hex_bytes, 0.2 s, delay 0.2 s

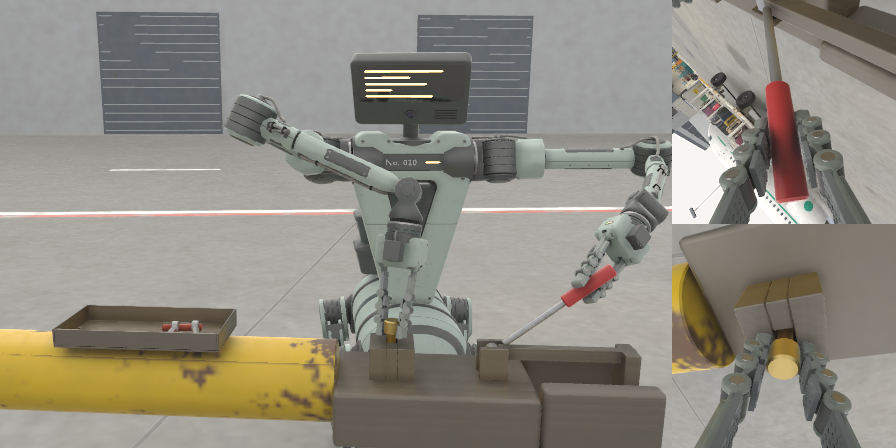R 102 411 1135, -12 97 -23, 88 0 -48, 26. L 440 329 1109, -65 46 -60, 61 79 -5, 23. Camera 1040, 0 19 98, 100 0 0

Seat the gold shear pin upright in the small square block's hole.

800800800800800800A70800800800800800800FF2
